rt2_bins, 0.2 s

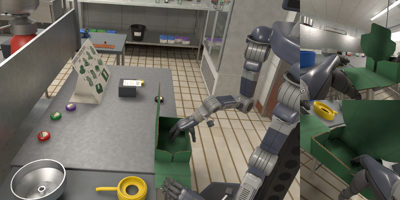R 406 1 16, 1 1 -100, 99 10 1, 96, tips 15 -12 123, 21 106 124, 4 106 125, -13 107 122, -28 103 103. L 446 290 18, 36 -81 -47, -82 -4 -57, 96, tips 15 12 123, 21 -106 124, 4 -106 125, -12 -107 122, -28 -104 102. Base. Camera 588 967 840, 0 -85 -53, -100 -3 6

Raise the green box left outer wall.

0 128 128 128 128 128 128 0 128 128 128 128 128 128 128 128 128 128 128 128 128 128 128 128 125 147 126 127 138 1 128 128 128 128 128 128 128 128 128 128 128 128 128 128 128 128 128 128
